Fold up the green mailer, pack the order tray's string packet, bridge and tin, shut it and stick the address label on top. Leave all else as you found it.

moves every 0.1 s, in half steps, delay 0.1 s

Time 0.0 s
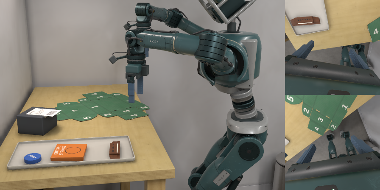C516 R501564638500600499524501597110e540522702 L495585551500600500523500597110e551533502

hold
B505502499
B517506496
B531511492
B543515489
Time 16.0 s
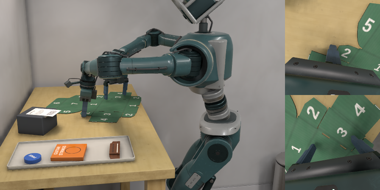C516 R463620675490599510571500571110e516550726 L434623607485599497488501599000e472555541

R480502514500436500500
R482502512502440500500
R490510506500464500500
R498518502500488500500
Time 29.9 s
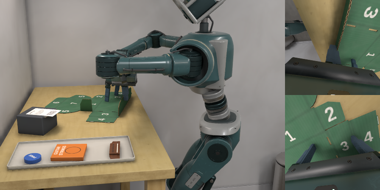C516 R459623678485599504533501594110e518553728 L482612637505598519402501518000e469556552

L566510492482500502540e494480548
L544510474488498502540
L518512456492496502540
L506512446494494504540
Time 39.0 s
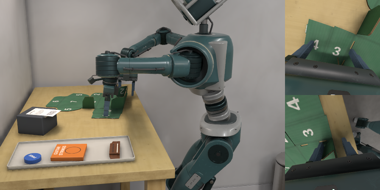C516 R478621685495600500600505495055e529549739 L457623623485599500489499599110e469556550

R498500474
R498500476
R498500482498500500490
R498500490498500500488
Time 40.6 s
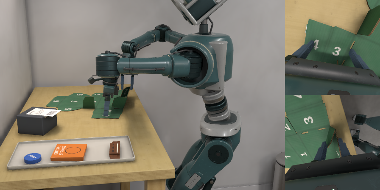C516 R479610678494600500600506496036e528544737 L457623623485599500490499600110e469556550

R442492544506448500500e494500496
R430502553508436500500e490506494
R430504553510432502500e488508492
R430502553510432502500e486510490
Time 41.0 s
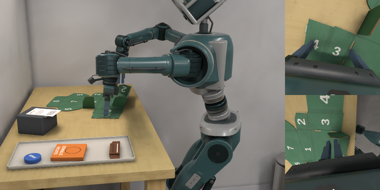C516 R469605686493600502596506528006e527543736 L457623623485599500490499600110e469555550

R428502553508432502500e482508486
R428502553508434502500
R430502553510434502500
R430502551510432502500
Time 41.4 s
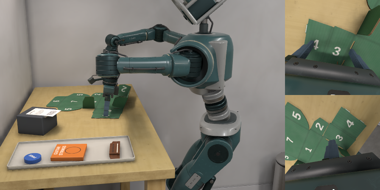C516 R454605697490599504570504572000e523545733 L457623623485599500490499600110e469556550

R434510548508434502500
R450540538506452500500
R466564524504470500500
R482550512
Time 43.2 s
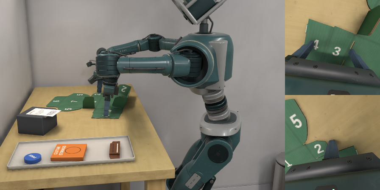C516 R439624709486599504527499596000e517558728 L457623623485599500490499600110e469556550

R496504480
R496502488
R496494488 L500538498
R496486488
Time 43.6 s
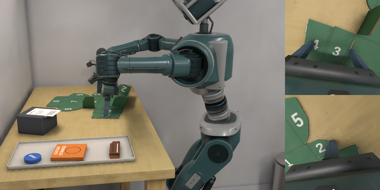C516 R439624708486599506527498596000e516558727 L457623623485599500490499600110e469556550

R494478486
R494474482
R494472478
R494474478
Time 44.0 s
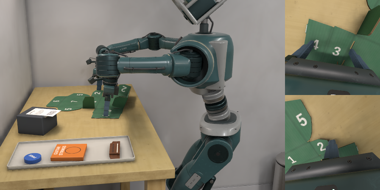C516 R439619707486599506527498596000e516556727 L457623623485599500490499600110e469556550

R494486486
R496502502
R496520522
R498534534
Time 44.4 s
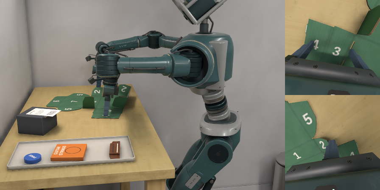C516 R439616705486599505527499596000e516554727 L457623623485599500490499600110e469556550

R498540524
R496540504
R496526486
R496510480
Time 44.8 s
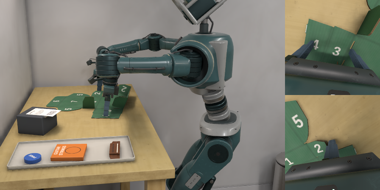C516 R439623709486599504527499596000e517558728 L457623623485599500490499600110e469556550

R494498484
R494490490
R494484488
R494482486
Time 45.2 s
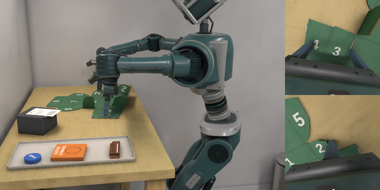C516 R439623707486599505527499596000e516557727 L457623623485599500490499600110e469556550

R494482484
R494482480
R494486478
R492490474
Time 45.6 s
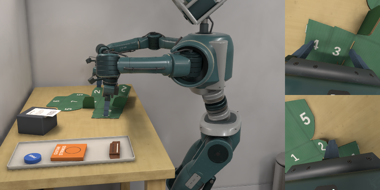C516 R439618705486599505527499596000e516555727 L457623623485599500490499600110e469556550

R492490462492500500500e492492490
R490490450484498500500e496492492
R492498444484498500500
R492498448484500500500
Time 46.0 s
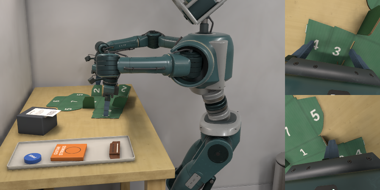C516 R438614697486599499526504596000e515553725 L457623623485599500490499600110e469556550

R492510450484500500500
R492524456484500500500
R494536464486498500500
R494542474486498500500
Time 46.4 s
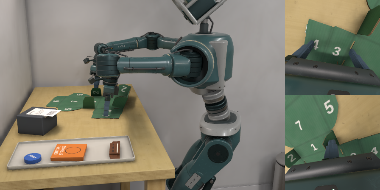C516 R437616686486598488526516595000e513556723 L457623623485599500490499600110e469556550

R496530488
R496508500498500500536
R496474508506500500500
R496446512512500498500
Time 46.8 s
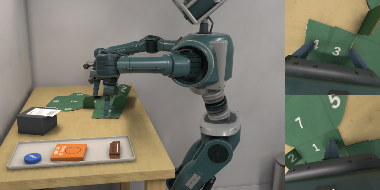C516 R437620682485597482525522594000e513559723 L457623623485599500490499600110e469556550

R492436512516492488500
R488440512516484478500
R490466518512480474500
R492492528510480472500
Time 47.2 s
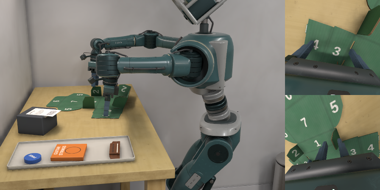C516 R436607685494599491520510597036e509552716 L457623623485599500490499600110e469556550

R494506534510480472500
R496506526506484480500
hold
R496504506502498498500
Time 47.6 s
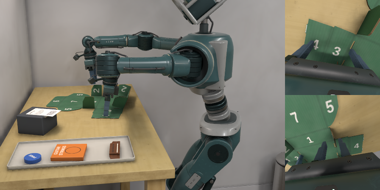C516 R436606690513599498507501600036e503553700 L457623623485599500490499600110e469556550

hold
hold
L500518498
L498500500498500500500
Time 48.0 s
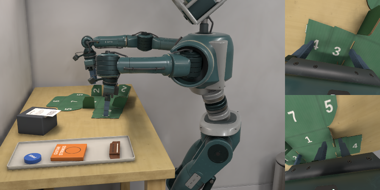C516 R436606691514599499506500600036e503553699 L457623623485599500490499600110e469556550

L498488504
L500478510
L504484528500494500500
L504494544500490500500
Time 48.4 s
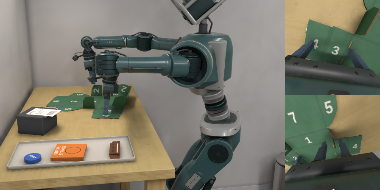C516 R436606691514599499506500600036e503553699 L457620624485599499490499600110e469554551

R498502500 L506500552498488498500
L508504548498490498500
L506514528
L500522508500498500500
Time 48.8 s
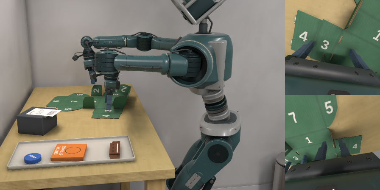C516 R435606691514599499506500600036e503553699 L459620635487599497482500598110e467555562

L498526500
L500524500
L502528498
L502536498
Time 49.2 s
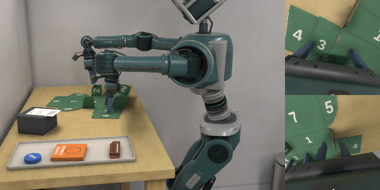C516 R436606691514599499506500600036e503553699 L458623636486599498481499598110e467556563

hold
L502538498
hold
hold
R498528502500500500496
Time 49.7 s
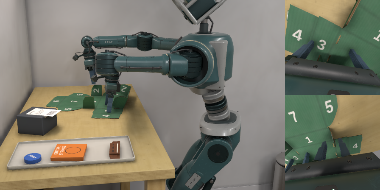C516 R436606691514599499506500600036e503553699 L458623636486599498481499598110e467557563

R500550502500498500500
R500552498500498498494
R496540492500498500494
R496524490500500500494
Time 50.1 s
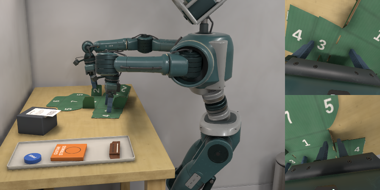C516 R436613691514599499505500600028e503556700 L458623636486599498481499598110e467557563

R496510494500500500494
R496504496500500500494
R496504500500500498494
R496502502500500498494
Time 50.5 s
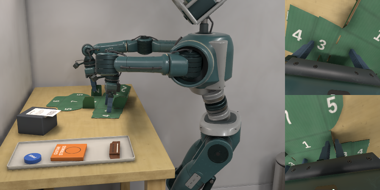C516 R436616689513599500505500600016e503558700 L458623636486599498481499598110e467557563

R496502502500500500495
R496502502500500500497
R496504502500500500497
R496504500
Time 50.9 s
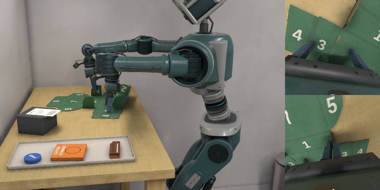C516 R436616689514599500505499600005e503558700 L458623636486599498481499598110e467557563

R496504498498500500497
hold
hold
R504498498500500508504
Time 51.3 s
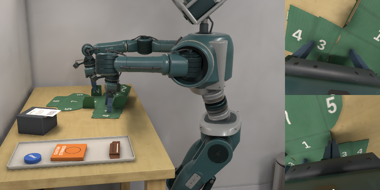C516 R436616689514599500505499600002e503558700 L458623636486599498481499598110e467557563

R514492498500500516500
R524488498498500520500
R530488496498498518500
R534490494498498518500
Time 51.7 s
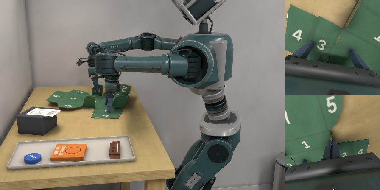C516 R438614689501600502506498600002e508554714 L459623636486599499482499598110e467557563

R536494490498498518500
R538500490498496518500
R540508488496496516500
R540516488496496514504e534496538
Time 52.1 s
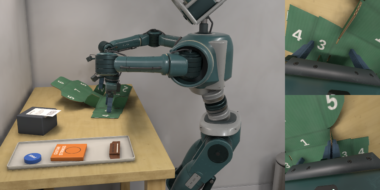C516 R444612690482598503507498600003e517551728 L459623636486599499484499599110e467557563

R538524488498494512500
R534534488498494512500
R532540490498494512500
R528548490498494510500
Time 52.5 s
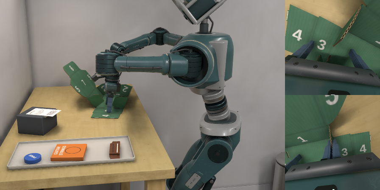C516 R451613689467594504507499600003e525550736 L459623636486599499484499599110e467557563

R524554490498494508500
R516550490498494502500
hold
hold
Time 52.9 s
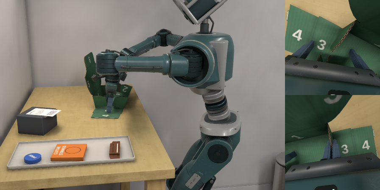C516 R456618689457590504507499600003e530553740 L459623636485599499484499599110e467557564

hold
L498518498498498498500
L498498500500500500460
L500464500500500500460
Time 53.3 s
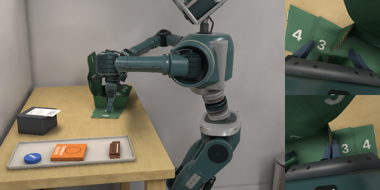C516 R456619689457590504507499600003e530553740 L459623636486599499484499599110e467557563

L502426498498498500460
L506408492498498500460
L504412482502500500460
L498440452510506498460e515474430
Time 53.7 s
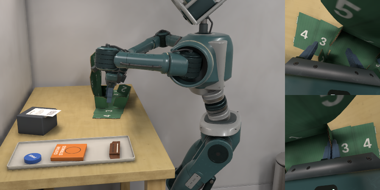C516 R455619688457590502505500600002e529553740 L460609635485599498483499599082e468550562

R504516500500500496500 L495470422518512498460e527496384
R504516500496500496500 L491490408524514498460e541514366
R502516500490500496500 L491496408524514496460
R502514500488500496500 L489500408524514496460
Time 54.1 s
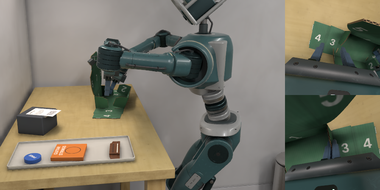C516 R455619688457590502505501600002e530553740 L459600621486598512491487599046e473548540

R502514500488498498500 L485506412524514496463
R504514500486498498500 L475530426530516496500
R504514500486500496500 L466554444532518496500
R502514500492500496500 L466576468526516498500
